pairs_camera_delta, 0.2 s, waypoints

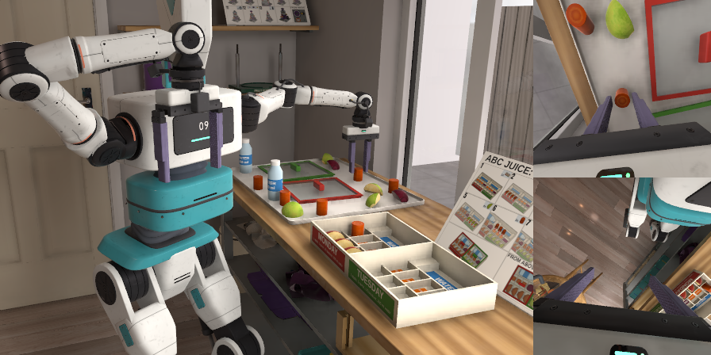R -155 -19 1076, 0 96 29, 66 -22 72, 128. L 347 -32 1978, 0 95 30, -96 8 -27, 46. Base. Camera 1394, 0 -96 -29

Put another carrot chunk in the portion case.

R: position x=+0 y=+0 z=+0 | L: position x=+0 y=+8 z=+2 rotation rx=+0.0 ry=+0.0 rz=-0.1 | base forward=+0 left=+0 turn_left=+0.0
